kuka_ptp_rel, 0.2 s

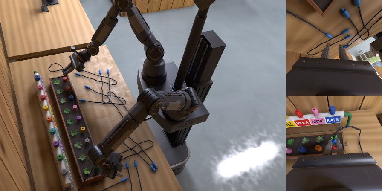R joints 18 30 2 113 2 -17 152, 576 -308 116, 77 0 -63, 0 -100 0, 13. L joints 0 55 -29 62 -9 88 118, 486 378 93, -50 9 -86, -65 -70 30, 29. Torso joints 502. Base. Camera 767 863 1326, -35 -54 -76, -90 41 13

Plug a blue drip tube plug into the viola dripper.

R: GRIP(0.2)
L: PTP_REL {A1 1.58, A2 3.13, A3 -3.13, A4 -3.77, A5 4.54, A6 3.84, A7 13.14}
